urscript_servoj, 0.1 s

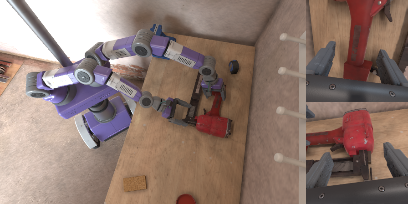R joints -66 82 -36 61 153 10 48, 537 414 100, 65 66 -39, 73 -68 6, 94. L joints 31 40 -17 56 6 49 80, 526 602 91, 37 15 -92, -73 -57 -39, 77. Torso joints 195. Camera 796 156 1084, -38 14 -91, 49 87 -8
servoj([-1.1510, 1.4396, -0.6296, 1.0566, 2.6698, 0.1772, 0.8317]) # right
rq_move(0) # right
servoj([0.5425, 0.7046, -0.2905, 0.9782, 0.1115, 0.8568, 1.3906]) # left
rq_move(46) # left
set_torso([0.195])

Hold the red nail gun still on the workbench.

servoj([-1.1525, 1.4413, -0.6321, 1.0582, 2.6725, 0.1790, 0.8319]) # right
servoj([0.5433, 0.7058, -0.2901, 0.9786, 0.1119, 0.8565, 1.3898]) # left
